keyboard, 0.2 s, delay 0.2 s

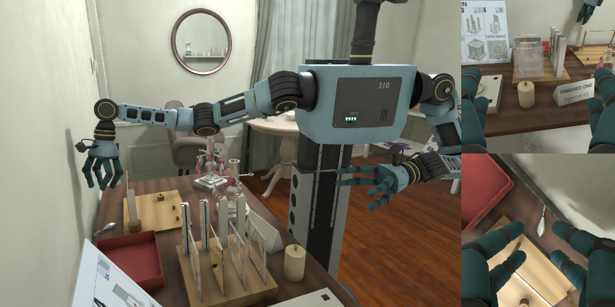R -388 359 767, -10 97 -24, -92 0 39, 28, tips 19 -22 132, 19 22 131, -19 22 131, -19 -22 131. L 319 314 646, -96 17 -21, -21 0 98, 112, tips 19 66 131, 19 -66 131, -19 -66 131, -19 66 131. Base. Camera 1306, 0 32 95, 100 0 0

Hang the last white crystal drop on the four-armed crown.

R> f22
